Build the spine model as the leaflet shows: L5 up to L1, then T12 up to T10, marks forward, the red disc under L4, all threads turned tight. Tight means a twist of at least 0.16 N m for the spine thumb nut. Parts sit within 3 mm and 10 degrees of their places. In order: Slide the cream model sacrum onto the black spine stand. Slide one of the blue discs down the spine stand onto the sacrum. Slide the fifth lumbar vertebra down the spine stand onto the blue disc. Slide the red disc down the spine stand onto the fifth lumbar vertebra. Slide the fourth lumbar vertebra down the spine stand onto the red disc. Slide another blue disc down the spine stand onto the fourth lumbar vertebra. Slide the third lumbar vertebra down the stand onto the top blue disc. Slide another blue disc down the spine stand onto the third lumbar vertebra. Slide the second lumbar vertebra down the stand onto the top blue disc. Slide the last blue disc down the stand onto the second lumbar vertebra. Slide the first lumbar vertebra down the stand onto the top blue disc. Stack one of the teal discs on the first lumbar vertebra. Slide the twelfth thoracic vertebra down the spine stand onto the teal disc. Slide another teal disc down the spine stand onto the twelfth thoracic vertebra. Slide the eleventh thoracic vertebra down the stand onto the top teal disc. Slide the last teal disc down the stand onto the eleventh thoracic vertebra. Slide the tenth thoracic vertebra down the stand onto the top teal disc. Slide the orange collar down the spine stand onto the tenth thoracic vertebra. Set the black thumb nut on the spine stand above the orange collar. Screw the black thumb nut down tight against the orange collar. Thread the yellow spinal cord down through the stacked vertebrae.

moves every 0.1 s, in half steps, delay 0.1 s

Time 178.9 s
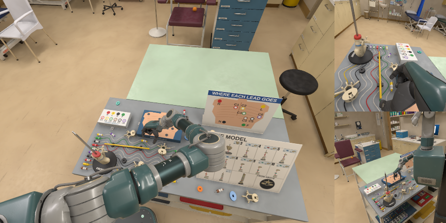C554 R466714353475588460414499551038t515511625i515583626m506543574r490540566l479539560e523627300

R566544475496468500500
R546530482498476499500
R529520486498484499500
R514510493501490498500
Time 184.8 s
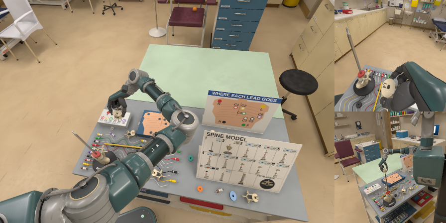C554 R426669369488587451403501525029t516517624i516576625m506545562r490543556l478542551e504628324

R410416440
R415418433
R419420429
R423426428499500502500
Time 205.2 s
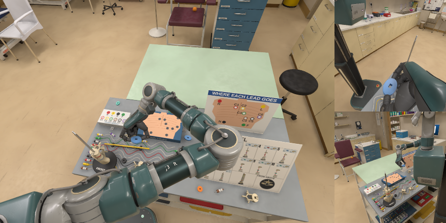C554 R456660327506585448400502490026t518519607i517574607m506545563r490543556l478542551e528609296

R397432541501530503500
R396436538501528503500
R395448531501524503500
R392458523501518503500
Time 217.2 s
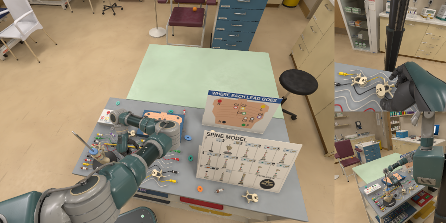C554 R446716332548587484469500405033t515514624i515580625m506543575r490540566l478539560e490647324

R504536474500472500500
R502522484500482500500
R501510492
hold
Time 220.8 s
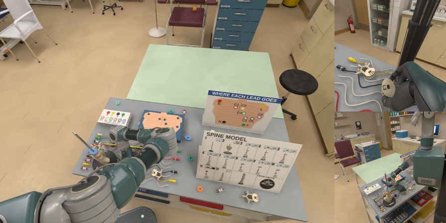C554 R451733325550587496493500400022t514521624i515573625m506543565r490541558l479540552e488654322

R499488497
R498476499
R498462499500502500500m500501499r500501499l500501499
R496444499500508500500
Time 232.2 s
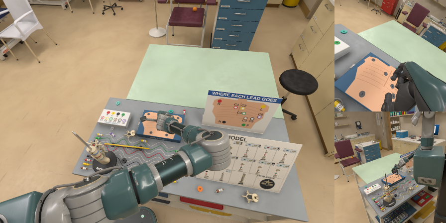C554 R480715377483598502513500599023t516521606i516574607m506543573r490540564l479539558e526620298

R612548459497538486500
R608546462496538488500
R603544464494536487500
R588538469494532489500
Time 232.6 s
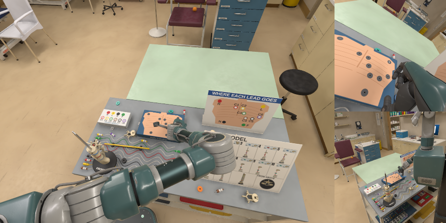C554 R503725370493600503539500592027t516518607i516576607m506543574r490540566l478539560e527619295

R571532473495526491500
R551522482496518494500
R533512487498512495500
R514504493
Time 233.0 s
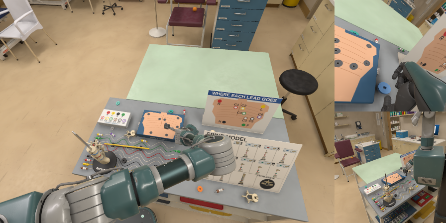C554 R519732365499600500556500583027t516518607i516576607m506543574r490540566l478539560e527620295

hold
hold
R498506499
R499516504500498500500
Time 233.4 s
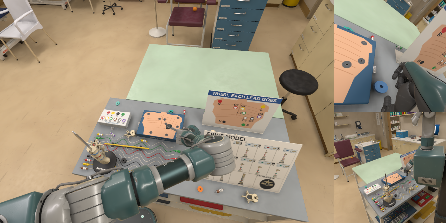C554 R522733365500600500558500582027t516518607i516576607m506543574r490540566l478539560e527621295

R498530506
R497538507500498500500e486532514
R496540505
R493534506502498501500
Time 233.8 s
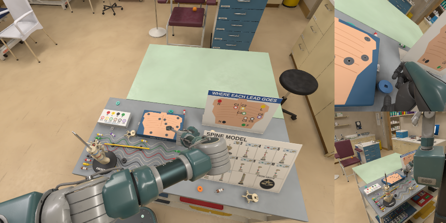C554 R521739366500600500557500582027t516518607i516576607m506543574r490540566l478539560e525626296

R496524500
R496514499
R499506497500500500500
hold
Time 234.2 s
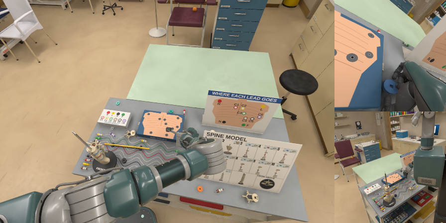C554 R521744367500600500556500583027t516518606i516576607m506543574r490540566l478539560e523630298

Ri500500501
hold
Rt501503500i500498501
Rt501505500i500495501
hold
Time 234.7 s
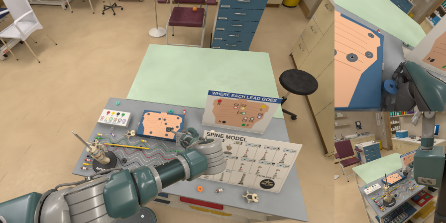C554 R521744367500600500556500583025t516519606i516575607m506543574r490540566l478539560e523630298

Ri501495500
Ri500495501
Rt500501500
Rt500496500i501496501
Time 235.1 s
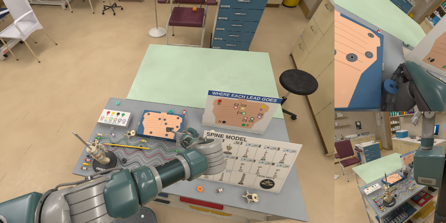C554 R521744367500600500556500583018t517523606i517569607m506543574r490540566l478539560e523630298

Rt500501500i500499500l500500499
Rt500505499i500497499m500500497r500500498l501500498
Rt501509498i501495498r500500497l501500497
R497502497m500500497r500500497
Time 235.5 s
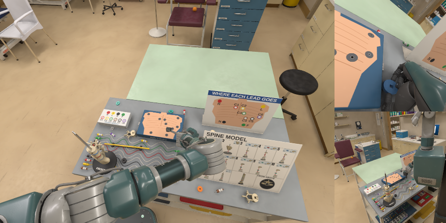C554 R521744367500600500556500583017t516524606i517567607m506544573r490540565l479539558e523630298

R497496497t501507498i501493498m500500497r500500497l501500497
R497486497m500500497r500500497
R499472497i501492498m500500497r500500497l500500498
R498456499m500500497r500500497l500500498
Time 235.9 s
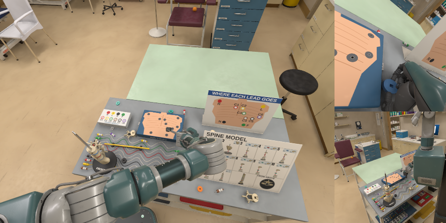C554 R521743367500600500556500583016t517525606i517568607m506544569r490540561l479539555e524630298

R495442496500498500500
R489434491500496500500t500506498m500500497r500501497l500501498
R473434482500494500500
R455444471500492500500
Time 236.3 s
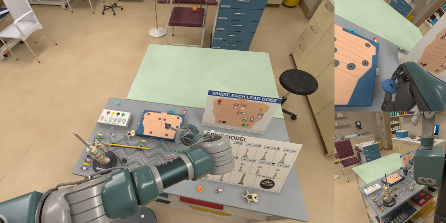C554 R519731366500600500555500584015t517525606i517568608m506544565r491541558l479540553e527621296

R433458458500488500500m500501498r499501499l500501499
R416472447500486500500
R402490439500486500500
R397506435500486500500i502492496r500501499l500501499
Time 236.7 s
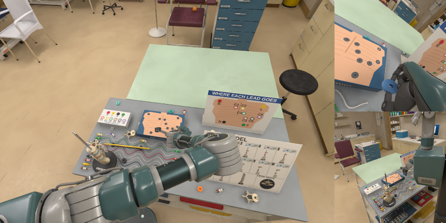C554 R505723357500600500548500588016t517525606i517568608m506545563r490542557l478541552e529614293

R395522434500486500500
R401528441500486500500
R417532449497488501500
R434532460499490502500
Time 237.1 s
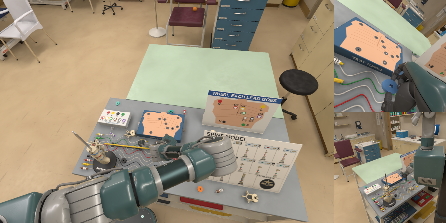C554 R485727345500600500539500592016t517525606i518568607m506545563r490542556l478542551e528620294

R457528472500494500500
R476526484500496500500
R489530491e488524508
R490538492
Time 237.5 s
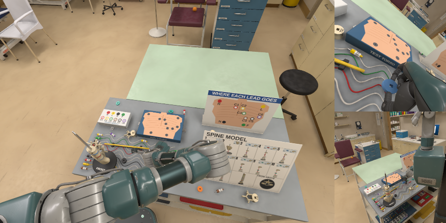C554 R477733340500600500535500594016t517525606i518568607m506545563r490542556l478542551e525628295

R491542494
R495542496
R499532497
R501520498
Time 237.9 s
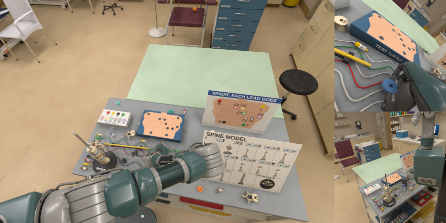C554 R476742339499600500535501594016t517525606i518568607m506545563r490542556l478542551e523634296

R499510497
R499502497
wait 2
Rt500503499i500496499
R498498499t500501500i500499500
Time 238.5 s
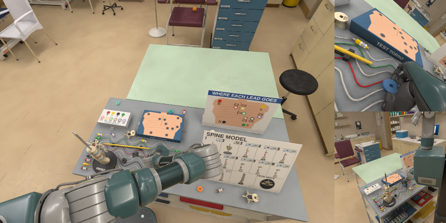C554 R476744339499600500535500594016t517525606i518568607m506545563r490542556l478542551e522636296

Rt500499500i500501500
R498496499t500498500i500502500
R499492497t500497500i500502500
R499488497t500497500i500502500
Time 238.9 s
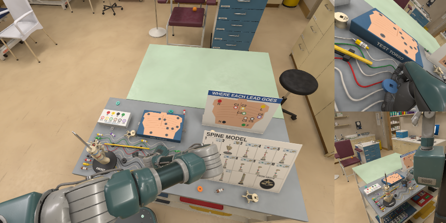C554 R476743339499600500535500594018t517524606i518570607m506545563r490542556l478542551e522636296

R500476500498500499500t498492501i499508500m500499504r500500503l500499503
R499460504495498502500t497488508i498513508m500499507r500499504
R501440509491498507500t498488512i498513512m500499507r500498507l501498506
R502424512485496511500t499492509m500500506l500499503
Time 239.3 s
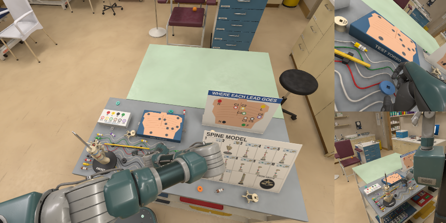C554 R476739340499600498534502594031t516515609i517579610m506544567r490542558l478541553e523633296

R501412518476494516500t498496504m500500504r500500504l500500503
R499406519471488519500m500500503r500500502l500500502
R498412521470480520500t501500500r500500502
R495424522471472519500
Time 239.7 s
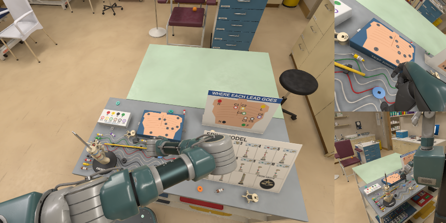C554 R476722342490598483530520593043t514507618i516586619m506543573r490541564l478540557e528617294

R494444519474462516500t501500500r500500501l501500501
R490464515480452511500
R486486507487440510500
R484502502493434508500l500499501
